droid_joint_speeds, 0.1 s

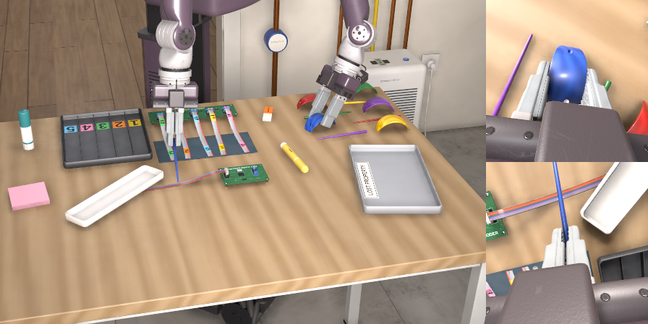R joints 68 35 38 93 41 0 -58, 216 -573 88, 9 -24 -97, -78 -62 8, 6. L joints -37 75 13 57 50 40 -122, 404 -210 25, -23 -44 -86, -88 47 -1, 39. Torso joints 792. Camera 1037 -1776 879, -41 76 -50, 88 48 1

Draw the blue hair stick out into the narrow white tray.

[0.05, 0.05, 0.07, -0.14, 0.30, -0.24, 0.35, 0.94, 0.00, -0.01, 0.00, 0.01, 0.00, 0.00, -0.01, 0.69, 0.000]
